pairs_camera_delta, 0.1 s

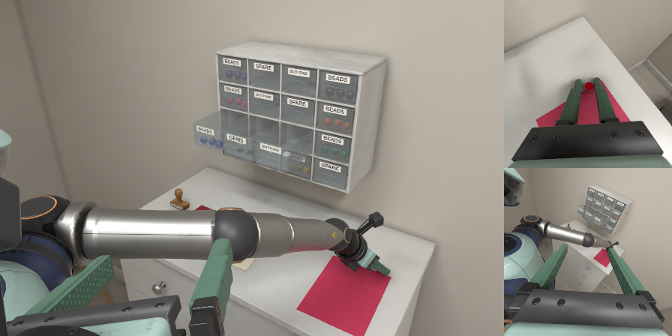R -66 69 292, 5 -15 99, 99 -15 -7, 80. L 311 240 979, 62 45 65, 50 41 -76, 24. Camera 696, -1 -88 -47

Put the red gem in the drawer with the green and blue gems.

R: position x=+0 y=+0 z=+0 | L: position x=+1 y=+3 z=+2 rotation rx=+0.0 ry=+0.0 rz=-0.1
